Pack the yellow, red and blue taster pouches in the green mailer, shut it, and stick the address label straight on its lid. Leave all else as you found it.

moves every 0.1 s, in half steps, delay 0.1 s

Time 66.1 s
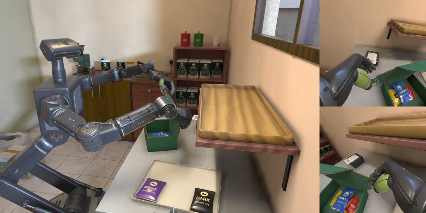C520 R525619510490574566599500515000t515538624i521551626m504552625r487548621l473549609e438603444 L513609598509574434401500486024t515473624i521434625m504434625r488433622l472431609e422595666

hold
Rt501515495i499490496m500497499 L497502497e501496499
Rt501514495 L496510493e500498500
Rt501513496i500491496m500498499 L498516486
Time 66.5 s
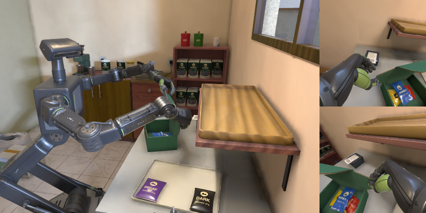C520 R525618510490574566599500515000t515538624i520551626m504552625r487548621l473549609e438603444 L513610597509574434401499485024t515473624i521434625m504434625r488433622l472431609e422595666

Rt501512496 L501524480503500500500
L502526476
Rt500511496i499492497 L501524475500500500500t500495500i500503500m500505500r500505500l500505500
Rr500501501 L499518482
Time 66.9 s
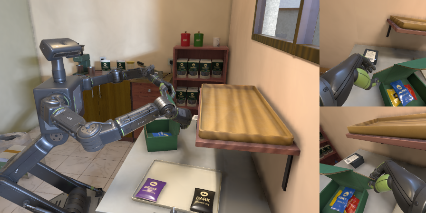C520 R525619510490574566599500515000t515538624i522551626m504552625r487548621l473549609e438603444 L514615593509575434401500485024t515473624i521434625m504434625r488433622l472431609e423596664

L499512490i500504500m500505500r500505500l500505500
L499504496t500496500i500504500m500505500r500505500l500505500
Rm500498500r500499500 Lt500496500i500504500m500505500r500505500l500505500
Rt500510497 Lt500496500i500504500m500505500r500505500l500505500
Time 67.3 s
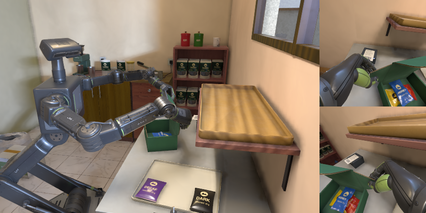C520 R525619510490574566599500515000t515538624i522551626m504552625r487549622l473549609e438603444 L514618591509575434401499485013t515467624i521439625m504441625r488440622l472438609e424598663

Lt500496500i500504500m500505500r500505500l500505500
Rm500498499 Lt499496500i500504500m500505500r500505500l500505500
Lt499496500i500504500m500505500r500505500l500505500
Lt500495500i500504500m500501500r500504500
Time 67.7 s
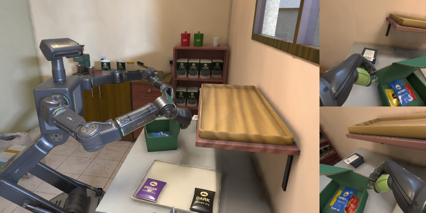C520 R525619510490574566599500515000t515537624i522551626m504552625r487548622l473549609e438603444 L514618591509575434401499485003t515463625i521443625m504446626r488446622l472444609e424598663

Lt500500499i500504500
Lt500500499i500505500m500500499
Lt500494498i500501499m500504498r500504500l500504500
R496496501500504500500 L496498498500496500500t501488497i500502498m500505498
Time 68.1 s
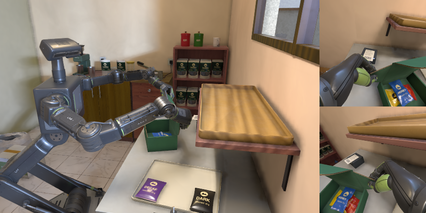C520 R525619510490574566599500515000t515537624i522551626m504552625r487548622l473549609e438603444 L514618591509575434401499485001t515463624i521447626m504446626r488449622l472447609e424598663

R492496500500510500500 L493498498500490500500t501485496i500503498
R487496501499518501500 L489498497500482500500r500503499
R482498501499524501500 L486498497499476499500m501505498
R479498503500528500500 L483500496499472499500t501488496i499505498
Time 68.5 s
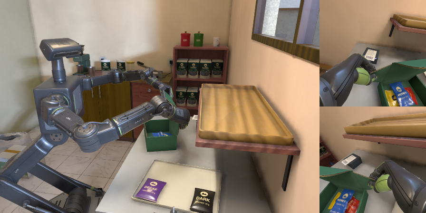C520 R524618510497575566600500505000t515537624i522551626m504552625r487548622l473549609e436602441 L513618590516575436403500476000t515460624i521446625m503447626r487451623l472450609e423597664

R477500505501532501500e475488476 L482500492500468500500
R477500508501532501500e481488482 L481500491500468500500
R476500509501532501500e486492488 L482500489500468500500
R475500512500532503500t502510497i499493497r500498499e496492496 L482500487499468501500
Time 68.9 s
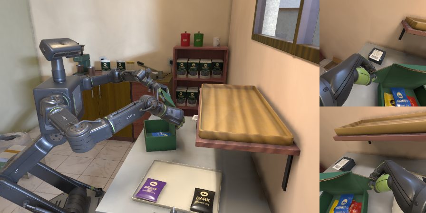C520 R520618510513574566598500482000t515538624i522551626m504552626r487549622l473549609e431600436 L510618590531575441411501454000t515460625i521447625m504447626r487450623l472450609e423596664

R475502515500532503500 L481502482497466500500e522492480
R472502517500532500500e505502506 L478502479497466500500
R471504521500532500500e510504507 L480502475500468500500
R466508526501532501500 L477504472500468500500
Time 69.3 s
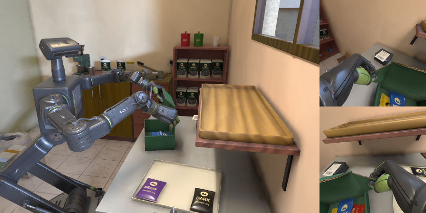C520 R516618511528575560591499458000t515538624i522551625m504552626r487549622l473549609e430598435 L507617587545574450425501434000t515460624i521446625m504447626r487452622l472450609e427594660

R463506531501532501500 L474504466499468501500
R463506540500530500500 L476504459499470499500
R463508548500528500500 L477506451500472497500e544488435
R465510548501522499500r501499500 L478508450500478497500e540490434
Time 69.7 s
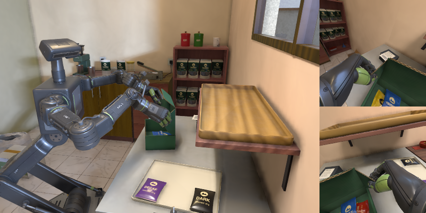C520 R509618516542574553578499438000t516538624i522552626m504551625r487547621l473549609e434599439 L502618580556573462443502418000t516460625i521444626m504448625r487454621l472450609e435594650

R470512544500516497500 L481510452500484497500t498490496r500499500
R468520533500508492500t498510496m500499499 L476518459500492492500
R465528524502502487500 L472526469502498487500
R464536514502498485500t496509497 L466532477502502485500
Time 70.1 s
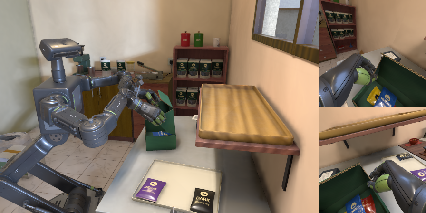C520 R503620522553570548570495429001t518537624i522556627m504550624r488546621l473549609e440600445 L498620574565570471454506411003t518461625i521439627m504447626r487453621l472450609e441594639

R466542504501498483500 L465536483501504483500t495489496m500504498r500501500
R472544499502496485500 L468540489501506483500
R476544498502494485500 L473538492502508485500
R482540498502494487500 L479534495503508489500
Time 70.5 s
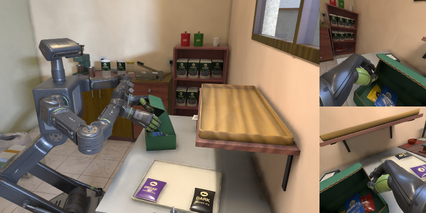C520 R497626522563561549569487428003t516535625i522556627m504549624r488546621l473549609e437606443 L492626572575560473456514411004t516462625i521438627m504448626r487453621l472450609e442599637

R487534498500494492500t500512496 L485530498503508492500
R493528493500494494500 L489524502502508493500
R498524489499494496500 L490520504502508496500
R498518489 L494514503e492516515
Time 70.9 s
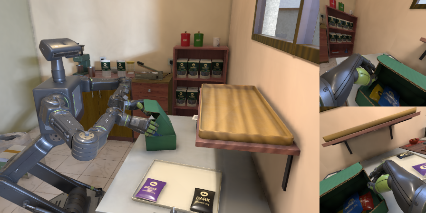C520 R494630521567554551569481430004t516534625i522556627m504549624r488546621l473549609e433610440 L489630573579554472455519413003t515462625i521440627m504448625r487454621l472450609e441603638

R499514490 L497510503501506501500e491518514
R500510494497496503500 Le494512511
hold
hold
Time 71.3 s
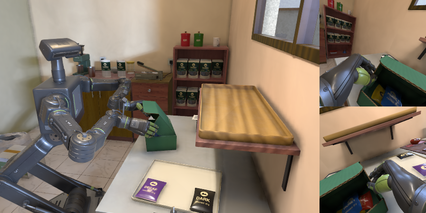C520 R494632520566553552570480431004t517534625i522555627m504549624r488546621l473549609e431611438 L488631574579553470454520414002t514462625i521441626m504448625r487454621l472450609e440606640

hold
R502504496t498510497i498491497
Rt499504499i499497499 Lt500488496i499511496m500502499r500499500
Rt500499500i500501500m500501500r500501500l500501500
Rt500497500i501504500m500504500r500504500l500504500
R500500497t500496500i501506500m500506500r500506500l500505500
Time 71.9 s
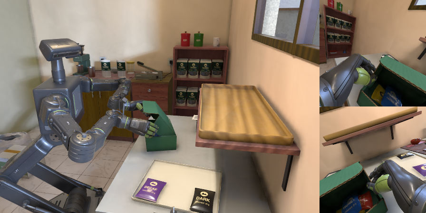C520 R494632519566554552570480432007t518531625i522556627m504550624r488547621l473550609e431611438 L488631574579553470454520414002t515462625i521441626m504448625r487453621l472450609e440606640

R499496499t498494499i500511499m500511501r500514501l500514500
R494494503499502501500t497496499i499506499m500510501r500511500e507492505
R488490505497504506500t498499499i499502499m500507501r500508500
R483482505494502514500t499504500r500505500l500504500 L500504500
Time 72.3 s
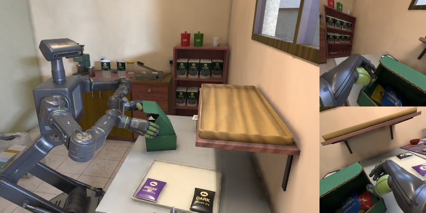C520 R494632519566556551570481431022t516526624i522565626m504561625r488559622l473563609e431610438 L488631574579553470454520414002t515462625i521441626m504448625r487453621l472450609e440606640

R479472501489500518500
R485462487485492522500
R495456474482482522500
R500454467484476521500
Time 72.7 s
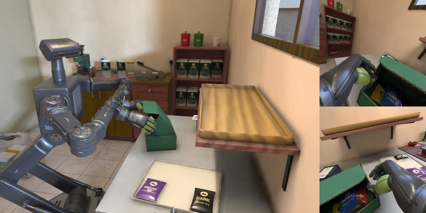C520 R491626517555569548575485435019t515530625i522564625m504563625r488563622l473565609e432605438 L488631574579553470454520414002t515462625i521441626m504448625r487453621l472450609e440606640

R501456472484474518500t500495500i499505500m500506501r500506500l500506500
R504456480484472512500t500483500i499517500m500518501r500514500l499518500
R506458492486468505500t500478500i500522500r500519500l499519501
R507464502487468498500m500516500l501513500
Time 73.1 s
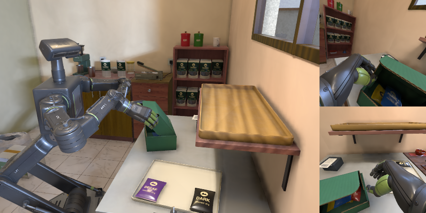C520 R491618512537580548587488453039t515520625i521574626m504574626r488573622l472577610e424597431 L488631574579553470454520414002t515462625i521441626m504448625r487453621l472450609e440606640

R508468512489466494500m500509499r500511500e488486492 Li499512496m500501500r500501500
R509470513490466493500l501504499
R509470513490466493500
R508470514489468491500
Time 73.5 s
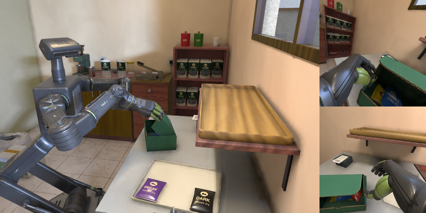C520 R493611514527583549596482477064t515507625i521586625m504586625r488587622l473588609e421594429 L488631574579553470454520414002t515462625i521441626m504448625r487453621l472450609e440605640

R509468516489468491500
R509468516490466493500
R509470516490466493500
R507470526489468491500
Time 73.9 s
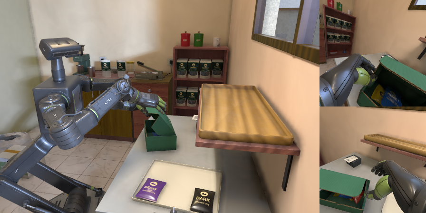C520 R495605517519585548597476503064t515507625i521586625m504586625r488587622l473589609e422593430 L488631574579553470454520414002t515462625i521441626m504448625r487454621l472450609e440605640

R503470541488470490500
R494480568489478488500e541484533
R488490590491488487500e552482545
R482498604492498488500e561482558
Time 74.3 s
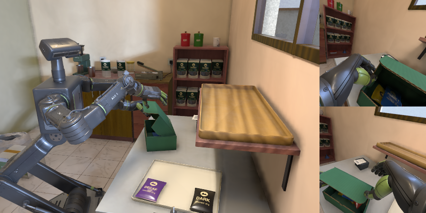C520 R495601527517588545593471524064t515507625i521587625m504586625r488587622l473589609e428590434 L488631574579553470454520414002t515462625i521441626m504448625r487454621l472450609e440605640

R479502604493504490500e562482565
R478504597495506491500
R481502586495506491500
R486502565
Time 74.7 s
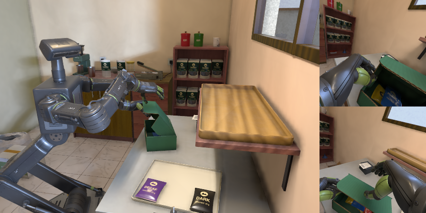C520 R492601549524588540591465523064t515507625i521587625m504586625r488587622l473589609e442586448 L488631574579553470454520414002t515462625i521441626m504448625r487454621l472450609e440605640

R490502539499502496500
R495500515
R497498506
hold
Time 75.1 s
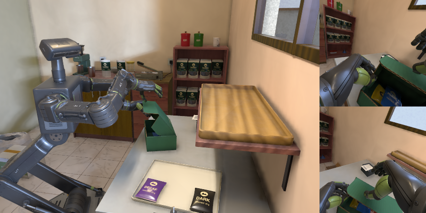C520 R491602556527588538590463522064t515507625i521587625m504586625r488587622l473589609e448585457 L488631574579553470454520414002t515462625i521442626m504448625r487454621l472450609e440605640

hold
hold
hold
R499500499
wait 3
R499504499 L500502500t500494498i500506498m500501500e497510503
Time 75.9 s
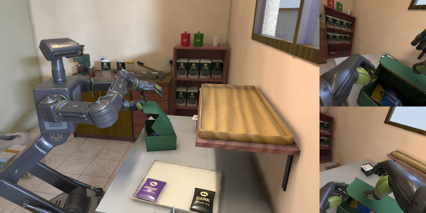C520 R491602556527588539590463522064t515507625i521587625m504586625r488587622l473589609e448585457 L488631574579553470454520414002t515462625i521442626m504448625r487454621l472450609e440605640

R499508496 L500500500t500499500i500501500m500501500e496518504
R497514494 Lt500502500i500498500m500498500r500498500l500498500e497510503
R497518494 L497500500t500504500i500496500m500495500r500495500l499495500
R496518496 L493496498501502504500t500508499i500492499m500491500r500488500l500488500
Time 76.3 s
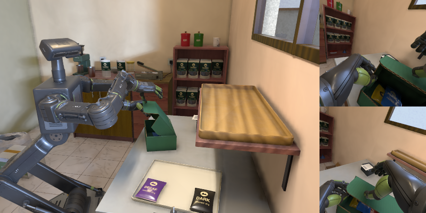C520 R491604555527588539590463522064t515507625i521587625m504586625r488587622l473589609e447587456 L488631574579554470453520414004t515463625i521440626m503448625r487453621l472450609e439607641

R497514497 L489492500501504510500m500490500r500483501l500487500
L484478506503506519500t500504500i500498500r500488500l500491500
R497500500t499499500 L482468516508510523500i500502500r500494500l500494500
L485460528510518526500t500499500i500503500
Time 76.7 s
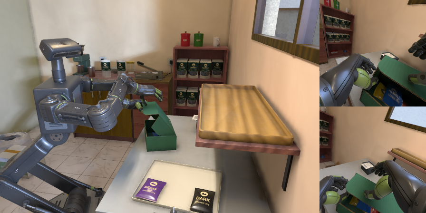C520 R491607554527588539590463522064t516508625i521587625m504586625r488587622l473589609e447588455 L486630574574560469450518415020t515471624i521433626m503438625r487437622l472437609e439606642

Rt498499499 L489456532510522526500t500504500i500497500m500494500r500494500l501493500
L494458535512524525500t500517500i500484500m501483500r500482500l500484500
Re500500500 L499466531513528520500t500528500i500473500m501476500r500475500l500475499e458460555
Rt499499500 L506478527512530516500t500527500i500474500m500475500r500478501l499476497
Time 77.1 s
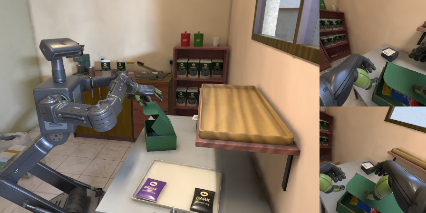C520 R491607554527588539590463523064t515507624i521587625m504586625r488587622l473589609e447588455 L484622580556575465435513425030t515475625i521430626m504430625r487430622l472428609e433597653

R497500500 L513488520511532512500i500484499m500483499r500483500l500485497
R497502500 L519498515512534508500
R497506500 L524506511511536503500m500497500r500496499
R496506498t500498500 L524508511511536503500
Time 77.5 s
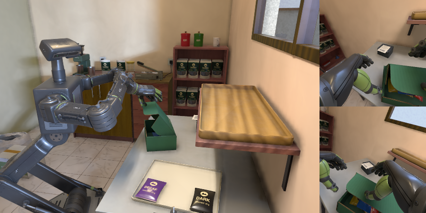C520 R490607554527588539590463522064t514508624i521587625m504586625r488587622l473589609e447589455 L486620585539583460418512444082t514502625i521405625m504405625r487405622l472404606e425593662

R496506498 L524508511511536503500
R496506498 L524506511510536502500
R496506498t500498501 L525508510508536503500e485498511
R496506501 L525508510510534505500e490494509
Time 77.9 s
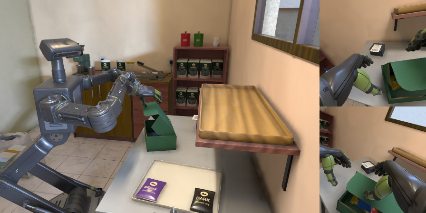C520 R490609554527588539590463522064t515508624i521587625m504586625r488587622l473589609e447589454 L491622587525587458406513469083t514503625i521404625m504404625r487404622l472403606e420595667

R496506501e500500500 L525508510511534503500e497494503
R497506500t500498500 L525508510511536503500
R496504498 L524506508510536502500
R496504498 L524506508510536502500
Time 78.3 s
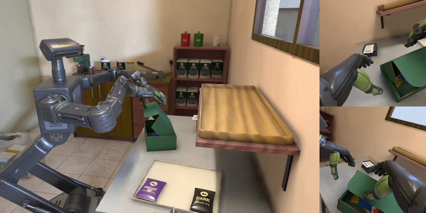C520 R490610554527588539590463523065t515507625i521587625m504586625r488587622l473589609e446590454 L496625589511591460401511496083t514503625i521404625m504404625r487404622l472403606e419594668

R496506498 L524510508511534503500
R497506500t500499499 L527512505511536503500
R497504500 L530518497510534502500
R497504500 L536536475508528500500
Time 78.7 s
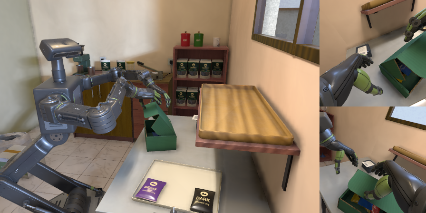C520 R489612554527588539590463522065t515506625i521587625m504586625r488587622l473589609e446590454 L502627591499594465403507523083t514503625i521404625m504404625r487404622l472403606e423594665

R496504498 L540552452506518500500
R497508497 L533560445503510500500e540522452
R499516499 L522558453e528520463
R497530500t499499500 L506546468
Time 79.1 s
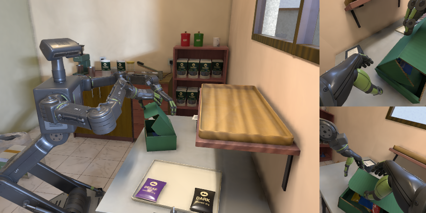C520 R489613554527588539590463523065t516507624i521587625m504586625r488587622l473589609e446591453 L509638583492595470408505538083t514503625i521404625m504404625r487404622l472403606e432599655

R496542501 L491538484
R501544501t498500500 L489520494
R507546502499502499500 L493514498
R514542501
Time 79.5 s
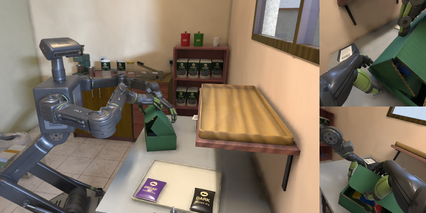C520 R489620554527588539590463523067t516505624i521587625m504587625r488587622l473589609e446596453 L509646578493595470408505538083t514503625i521404625m504404625r487404622l472403606e433602653

R518536502t498502501
R518532502 L499498499
R515532502500500500500t498503501
R508532500500500503500t499502500r500496500l500497500
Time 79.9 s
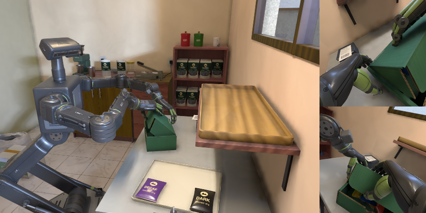C520 R492628554527588538590463522067t515505625i521587625m504587625r488587622l473589609e447600454 L509647578493595470408505538083t514503625i521404625m504404625r487404622l472403606e433603653

R500532500t500505500i500497500m500499500r500494500l500494500e500510500
R496526498500500503500t500508500i500496500m500498500r499500500
R496520498498500504500r499500500 L499498501
R499514499
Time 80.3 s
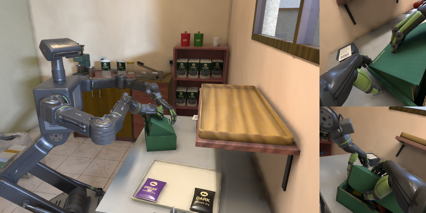C520 R492634555526589538590463523066t515505625i521585625m504587625r488586621l473583609e446603454 L509647578493595470408505538083t514503625i521404625m504404625r487404622l472403606e433603652

R500512500500502506500t500507500
hold
hold
hold
